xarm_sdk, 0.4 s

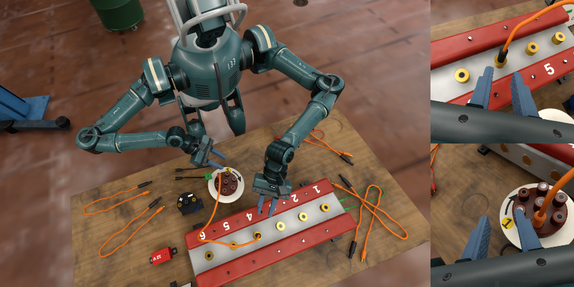R 392 -89 959, 47 62 -63, 81 -59 3, 35. L 623 -21 1012, 59 -40 -70, -57 -82 -2, 25. Base. Camera 662 -157 1711, -43 9 -90, 34 94 -7
right.set_servo_cartesian([391.9, -89.2, 959.3, 177.5, -50.9, 55.7])
right.set_gripper_position(267)
left.set_servo_cartesian([622.5, -21.3, 1012.4, -178.6, -45.9, -36.0])
left.set_gripper_position(197)
base.move(0.0, 0.0, 0.0)

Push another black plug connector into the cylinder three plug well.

right.set_servo_cartesian([373.3, -9.3, 939.9, 175.9, -47.1, 61.1])
left.set_servo_cartesian([589.5, 7.2, 1047.9, -184.0, -46.7, -27.2])
left.set_gripper_position(259)
base.move(-0.1, 0.0, 0.0)
